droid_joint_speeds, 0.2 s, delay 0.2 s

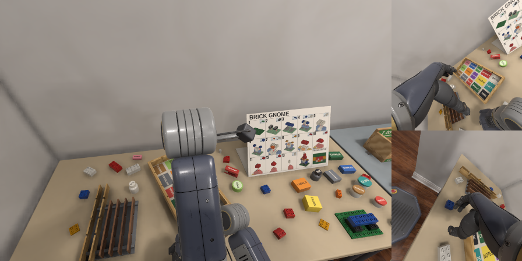R joints 16 -6 -31 105 32 -87 -69, 312 -24 79, 0 0 -100, 8 100 0, 48, tips 15 15 124, 24 78 125, 6 78 125, -10 40 66, -22 39 59. L joints -82 65 46 103 -67 -98 -1, 425 -49 381, 0 0 -100, -100 0 0, 96, tips 15 12 123, 21 -106 124, 4 -106 125, -13 -107 122, -28 -104 102. Torso joints 651. Base. Camera 116 -14 761, 75 -12 -65, -15 -99 0

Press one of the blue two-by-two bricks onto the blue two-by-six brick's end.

[-0.22, 0.22, -0.21, -0.30, 0.06, 0.26, 0.19, 0.50, 0.000, 0.000, 0.000, 0.000, 0.000, 0.000, 0.000, 0.000, 0.000, 0.000, 0.000, 0.000, 0.000, 0.000, 0.000, 0.00, 0.00, 0.00, 0.00, 0.00, 0.00, 0.00, 0.00, 0.000, 0.000, 0.000, 0.000, 0.000, 0.000, 0.000, 0.000, 0.000, 0.000, 0.000, 0.000, 0.000, 0.000, 0.000, 0.000, 0.000, 0.000, 0.00]
